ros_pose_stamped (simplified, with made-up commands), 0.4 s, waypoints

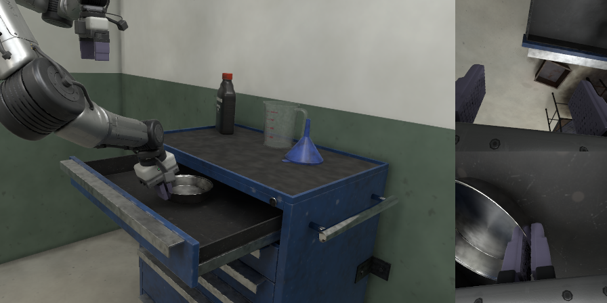R 434 -299 38, 33 0 -94, -94 1 -33, 6. L 380 2 377, 0 0 -100, 0 -100 0, 94. Camera -38 -1050 402, 65 71 -27, 75 -66 6
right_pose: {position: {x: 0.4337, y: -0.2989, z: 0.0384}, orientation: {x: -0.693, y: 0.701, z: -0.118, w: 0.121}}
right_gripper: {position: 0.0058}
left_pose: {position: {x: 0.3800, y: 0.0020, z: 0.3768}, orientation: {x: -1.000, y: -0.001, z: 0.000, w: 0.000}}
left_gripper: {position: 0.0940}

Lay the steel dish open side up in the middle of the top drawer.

right_pose: {position: {x: 0.4374, y: -0.2992, z: 0.0307}, orientation: {x: -0.694, y: 0.700, z: -0.122, w: 0.118}}
right_gripper: {position: 0.0229}
left_pose: {position: {x: 0.3799, y: 0.0017, z: 0.3768}, orientation: {x: -1.000, y: -0.001, z: 0.000, w: 0.000}}
